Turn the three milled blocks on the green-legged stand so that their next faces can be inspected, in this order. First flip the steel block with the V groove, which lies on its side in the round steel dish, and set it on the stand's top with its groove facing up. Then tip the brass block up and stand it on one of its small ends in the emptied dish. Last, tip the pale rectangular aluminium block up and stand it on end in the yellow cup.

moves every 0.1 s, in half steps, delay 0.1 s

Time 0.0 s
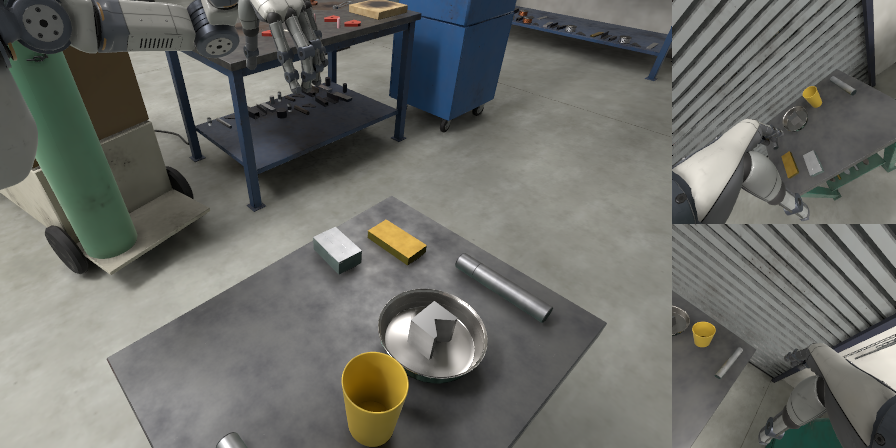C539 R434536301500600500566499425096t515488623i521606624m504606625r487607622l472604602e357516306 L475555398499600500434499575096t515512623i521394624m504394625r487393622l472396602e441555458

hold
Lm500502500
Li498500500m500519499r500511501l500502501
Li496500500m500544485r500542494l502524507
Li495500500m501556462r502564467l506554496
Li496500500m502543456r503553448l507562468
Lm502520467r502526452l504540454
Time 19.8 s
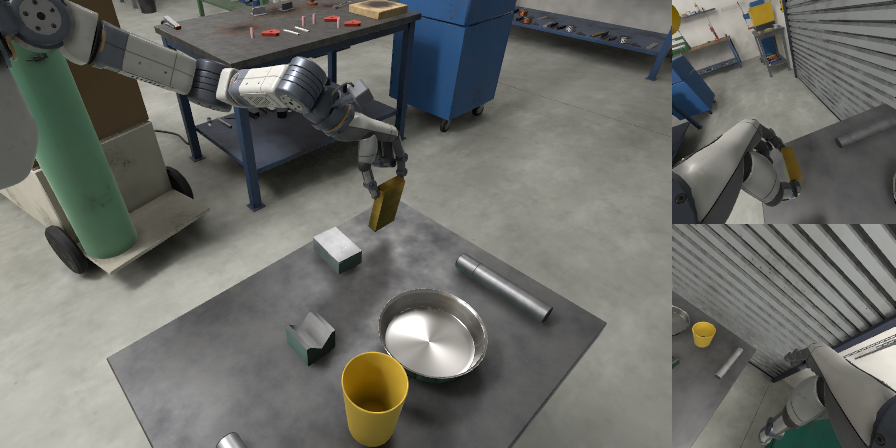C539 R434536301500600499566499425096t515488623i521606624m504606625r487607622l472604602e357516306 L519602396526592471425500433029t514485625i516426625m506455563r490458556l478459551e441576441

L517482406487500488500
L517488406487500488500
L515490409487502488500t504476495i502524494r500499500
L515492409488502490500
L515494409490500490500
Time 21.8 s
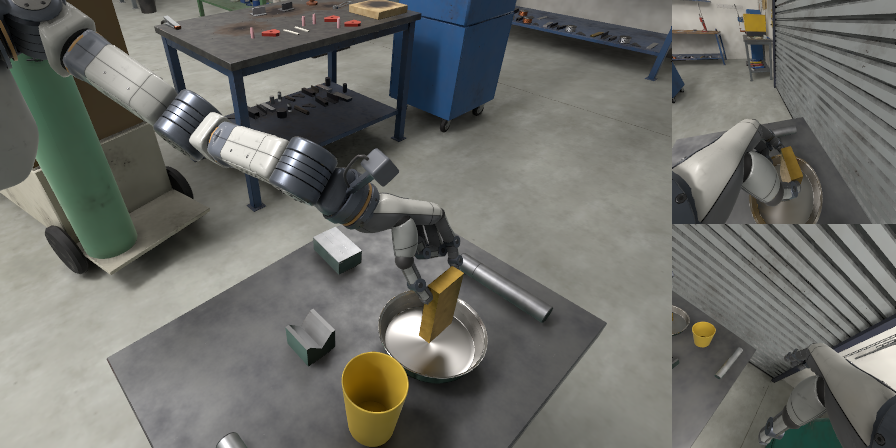C539 R434537301500600500566499425096t515488623i521606624m504606625r487607622l472604602e357516306 L530600341542578453425500434029t515485625i514426625m506455563r490457556l478459551e443572395

L501526504504500499500
L498526502
L498524500
L498518500
L496512501
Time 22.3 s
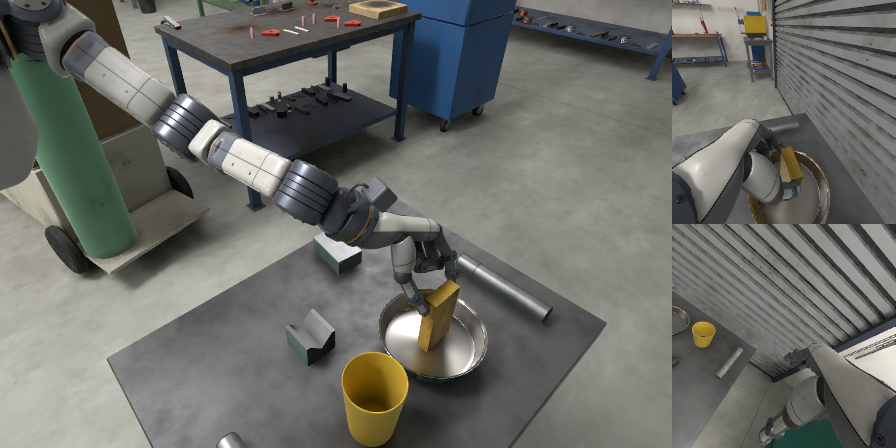C539 R434537301500600500566499425096t515488623i521606624m504606625r487607622l472604602e357516306 L530607341542579455425502433029t515485625i514426625m506455563r490457556l478459551e442574394

L496512499
hold
L498510498t500477495
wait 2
L498514498502500502500t500488499i502513498
Lt501500500i500501500
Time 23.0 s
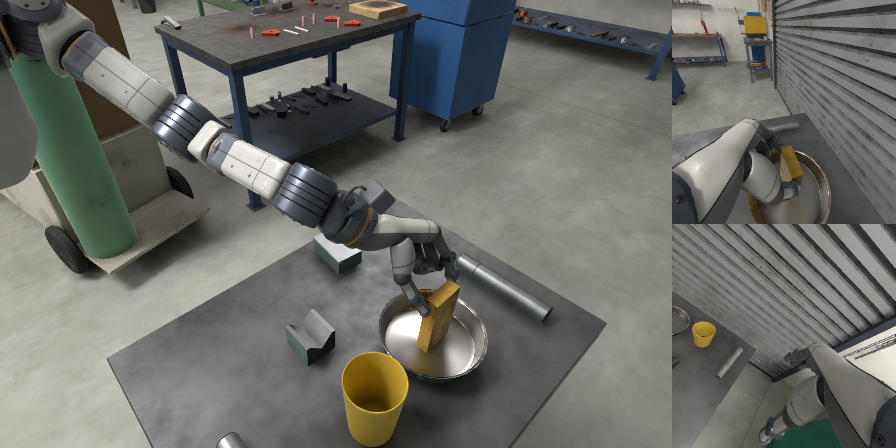C539 R434536301500600499566499425096t515488623i521606624m504606625r487607622l472604602e357516306 L530608342543579455425502433029t517485624i514426625m506455563r490457556l478459551e442574394

Lt500502500i500498500
Lt500504500i500496500
Lt499510500i500489500m500501503r500501502l500501501
Lt499511500i501485499m500500506r500502504l501502505
L500502500t499507500i501489500m500502507r500501503l500501504
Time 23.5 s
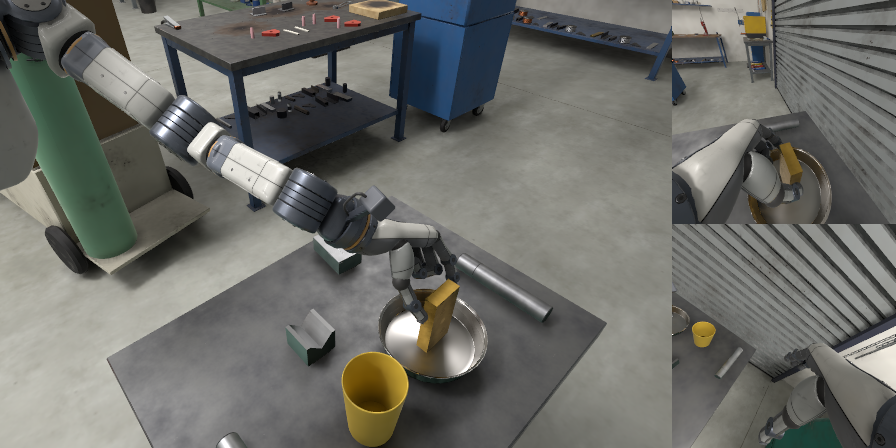C539 R434536301500600500566499425096t515488623i521606624m504606625r487607622l472604602e357516306 L530609341542579456425502434039t517491625i514417626m506456565r490458557l478459551e442574394

Lt499502500i501496500m500500506r500501506l500501503
Li500501500m500500505l500500502
Li500502500m500499504r500501505
Ll501500502
Lr500500502
